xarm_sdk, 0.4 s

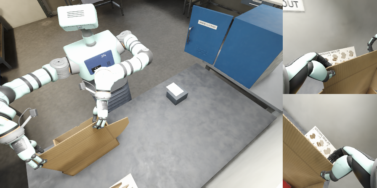R 550 -409 397, 0 0 -100, 100 0 0, 31, tips 13 17 104, 18 61 105, 4 61 105. L 542 -198 395, 0 -67 -75, -100 0 1, 0, tips 13 -36 102, 17 -46 104, 3 -46 104. Base. Camera 884 -138 925, -54 28 -79, 54 84 -7
right.set_servo_cartesian([549.7, -408.9, 397.5, 179.9, 0.0, 90.2])
right.set_gripper_position(328)
right.move_thumb(13.0, 17.2, 104.2)
right.move_index(17.7, 60.5, 105.4)
right.move_middle(3.6, 61.3, 104.9)
left.set_servo_cartesian([541.8, -197.8, 394.8, 179.6, -41.8, -89.5])
left.set_gripper_position(0)
left.move_thumb(12.9, -36.3, 102.5)
left.move_index(16.7, -46.0, 104.2)
left.move_middle(3.2, -46.4, 103.9)
base.move(0.0, 0.0, 0.0)

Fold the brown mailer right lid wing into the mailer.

right.set_servo_cartesian([549.8, -409.0, 397.4, 179.9, -0.1, 90.2])
right.set_gripper_position(216)
right.move_thumb(13.0, 21.2, 104.2)
right.move_index(17.7, 53.2, 105.4)
right.move_middle(3.6, 56.2, 104.9)
left.set_servo_cartesian([541.9, -197.9, 394.5, 179.6, -41.8, -89.5])
left.move_thumb(15.3, -57.2, 92.4)
left.move_index(16.6, -28.2, 95.1)
left.move_middle(3.0, -42.0, 101.7)
base.move(0.0, -0.2, 0.0)
